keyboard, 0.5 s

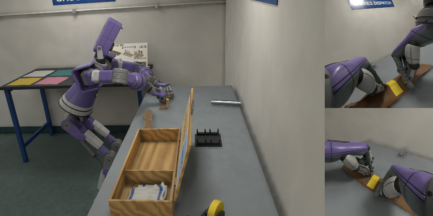R -54 754 2036, 4 93 37, 100 -5 1, 0, tips 8 54 120, 19 38 120, 6 47 65, -10 43 56. L -2 734 2087, 34 83 -45, -76 52 39, 0, tips 15 -37 125, 17 -52 126, 6 -43 75, -10 -40 66. Base. Camera 1628, -2 37 93, 100 6 0

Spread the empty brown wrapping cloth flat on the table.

L> a1 w1 thumb 3 -23 -11 index 3 20 -11 middle 0 0 -3 ring 0 0 -3
